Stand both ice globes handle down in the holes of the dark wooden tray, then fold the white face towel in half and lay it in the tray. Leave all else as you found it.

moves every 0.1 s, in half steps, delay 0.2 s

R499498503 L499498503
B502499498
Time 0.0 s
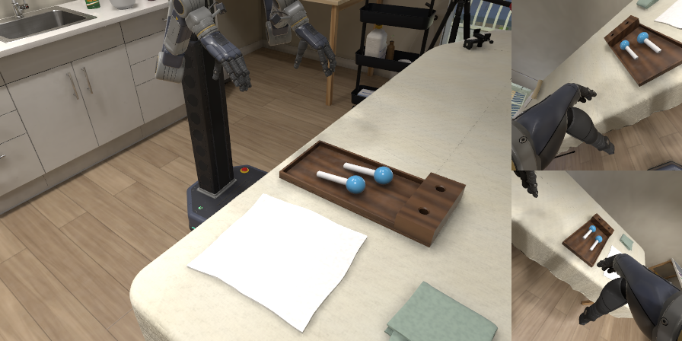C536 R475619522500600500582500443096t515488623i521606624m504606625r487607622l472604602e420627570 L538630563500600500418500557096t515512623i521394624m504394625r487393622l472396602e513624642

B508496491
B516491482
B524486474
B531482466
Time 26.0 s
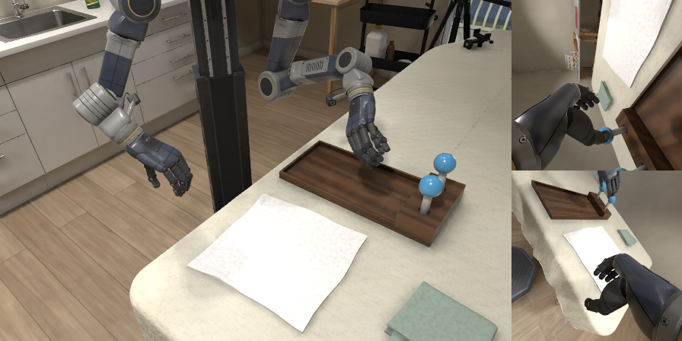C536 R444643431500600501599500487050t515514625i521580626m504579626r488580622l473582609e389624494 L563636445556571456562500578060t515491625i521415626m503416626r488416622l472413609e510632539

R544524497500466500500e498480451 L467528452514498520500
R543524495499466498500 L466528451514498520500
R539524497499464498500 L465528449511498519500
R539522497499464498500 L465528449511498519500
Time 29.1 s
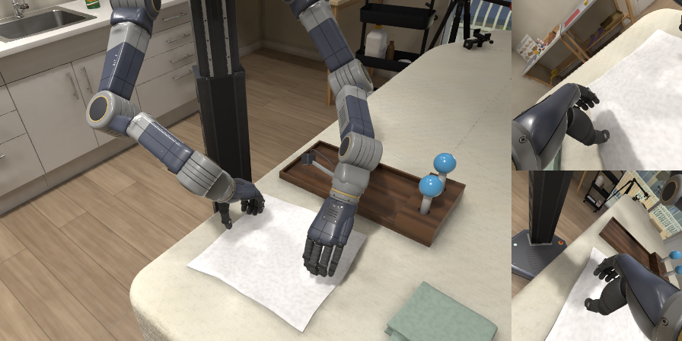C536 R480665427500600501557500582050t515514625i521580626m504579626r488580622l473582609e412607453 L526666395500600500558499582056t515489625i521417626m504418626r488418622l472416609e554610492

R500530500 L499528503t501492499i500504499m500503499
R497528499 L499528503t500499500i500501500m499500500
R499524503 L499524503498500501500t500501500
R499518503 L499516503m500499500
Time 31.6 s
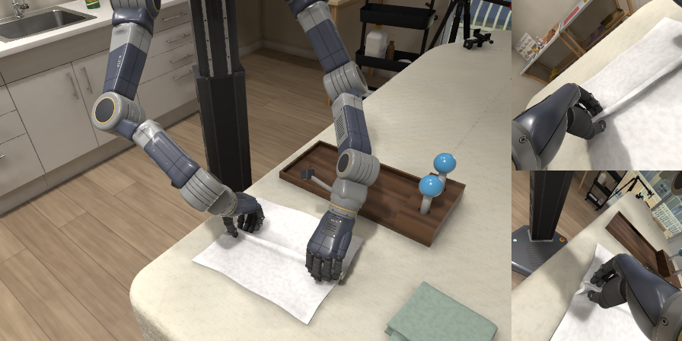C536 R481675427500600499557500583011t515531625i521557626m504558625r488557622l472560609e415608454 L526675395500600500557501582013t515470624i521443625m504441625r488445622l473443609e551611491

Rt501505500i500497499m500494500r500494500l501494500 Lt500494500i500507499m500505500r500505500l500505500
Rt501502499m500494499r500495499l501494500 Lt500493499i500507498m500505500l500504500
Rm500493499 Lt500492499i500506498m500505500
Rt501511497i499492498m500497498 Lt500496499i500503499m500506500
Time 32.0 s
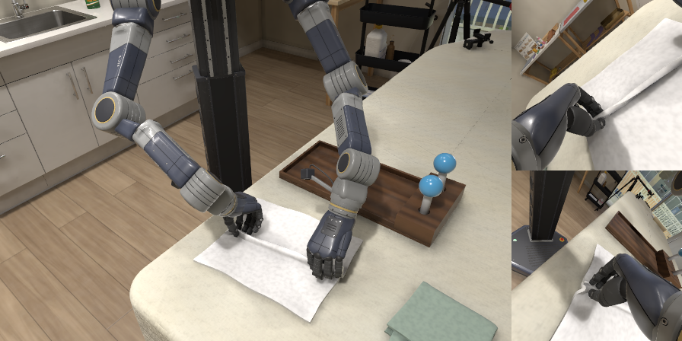C536 R481675427500600499556500583005t514533625i522554627m504553627r487550622l472552610e415608454 L526675395500600500557501582004t515466625i521448626m504447625r487452622l472449609e551611491

Rt503523493i499486496m501495497r500499500 Lt500491498i499505499m500502499
Rt504533487i498481492m501493495 Lt502479493i498511496m500505497
Rt505533486i498481492m501491495 Lt503468487i498517493m501508495
Lt504465484i498518492m501509495
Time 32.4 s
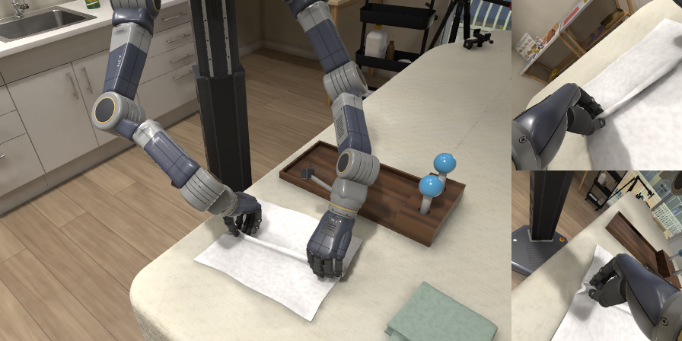C536 R481675427500600499556500583002t514535625i522552626m504552626r487548622l473549609e415608454 L526675395500600500557500582002t515466626i521449626m504449626r488453622l472451609e551611491

Rm500490495
Rt505533485i499481492
hold
R498502501 L499500503
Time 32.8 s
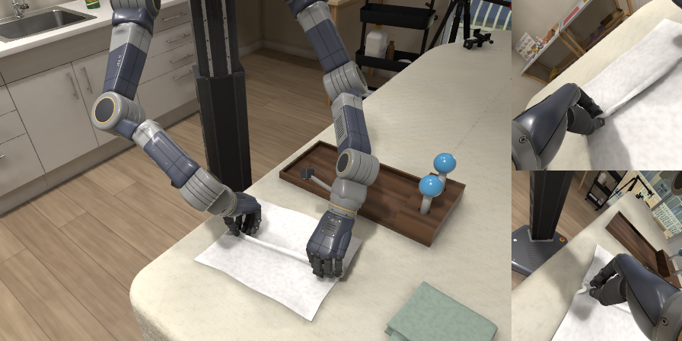C536 R480675427500600499556500583001t513536625i520552626m504552626r487548622l473549609e415608454 L526675395500600500557500582000t515465625i521449626m504450625r488453622l472451609e551611491

R498496501 L499494503
R498486501 L499486503
R498472501 L501472502
R499464503 L501462504e516490499
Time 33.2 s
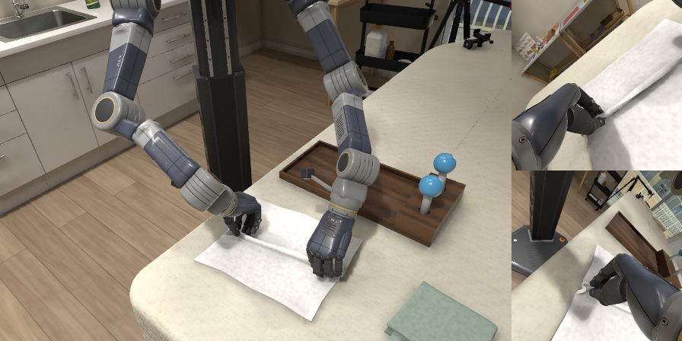C536 R480675427500600499556500583001t513536625i521551626m503552626r487548622l473549609e415608454 L526675395500600500557500582000t515464625i521449626m504450625r488453622l472451609e551611491

R498468504 L499466503
R499476503 L499478503
L499488503502500499500
R498496501
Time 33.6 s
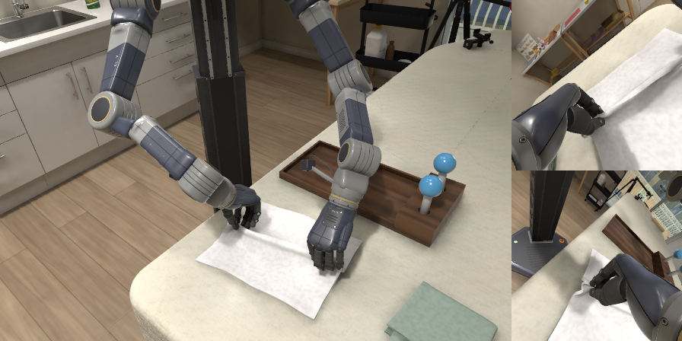C536 R480668427500600499557501582001t513536625i521551626m503552626r487547622l473549609e412607454 L526668395500600500557500582000t515464625i521449626m504450625r488453622l472451609e554610492

hold
hold
hold
R499484503 L499484503
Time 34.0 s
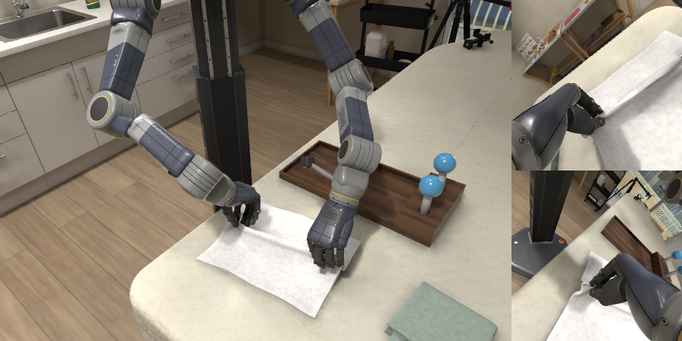C536 R480667427500600500557500582001t513536625i521551626m503552626r487547622l473549609e412607453 L526667395500600501557499582000t515464625i521449626m504450625r488453622l472451609e554610492

R499466503 L499466503
R499442503502502499500 L501440502
R501424504e489478484 L501422502
R503414508e490472478 L502412506498500501500
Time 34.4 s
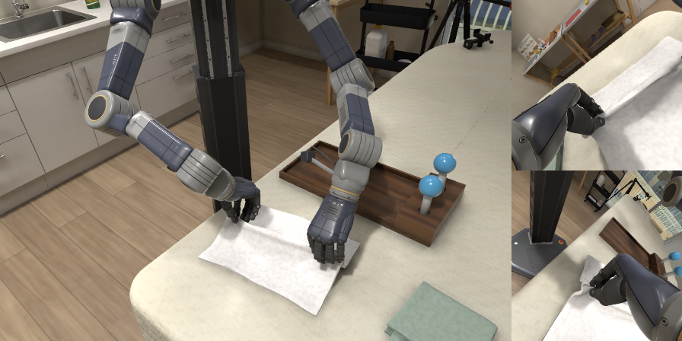C536 R480660427500600500557500582001t513536625i521551626m503552626r487547622l473549609e411606453 L526660395500600500557500582000t515464625i521449626m504450625r488453622l472451609e555609492

R507412514m502489495 L509412513
R518424526 L520424525
R532440539499502503500 L531440537498502501500
R547466555498504504500 L542466551497504502500
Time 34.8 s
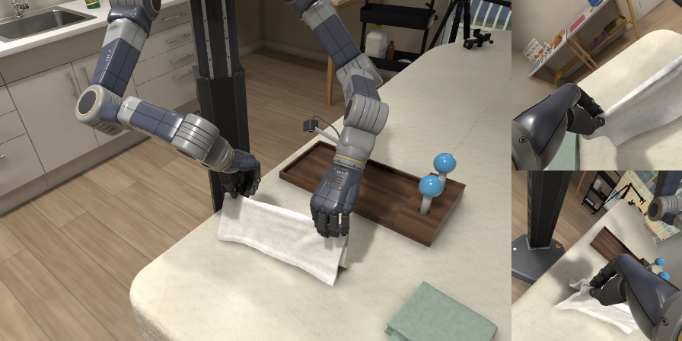C536 R483642430501600500557500582001t513536625i521551626m505552626r487547622l473549609e409602449 L528642398500600499557501582000t515464625i521449626m504450625r488453622l472451609e560607493

R557488568495504503500 L551488560497506502500e526520552
R565504577495506503500 L557504565496508505500e521526563
R567512580493508505500 L560514570495508506500e512530567
R567514580493508505500 L560518570495508506500
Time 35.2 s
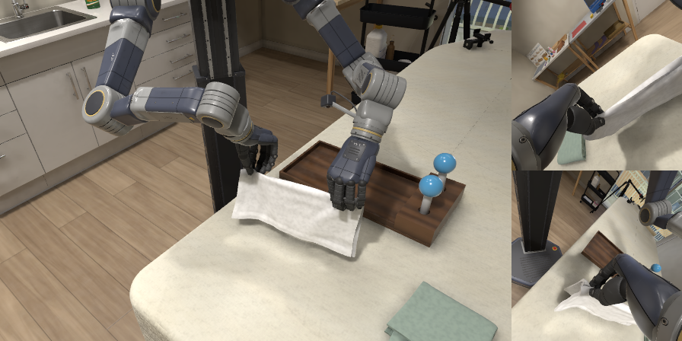C536 R493637441498600497559503580001t513536625i521551626m505552626r487547622l473549609e413602449 L537637408498600496559504580000t515464625i521449626m504450625r488453622l472451609e565609500

R566516578493506505500e549502500 L558518570493508505500
R565516577493504505500 L558518570493506505500
R561516575492504506500 L559518571495502506500
R560514573492502506500 L559518571493502507500
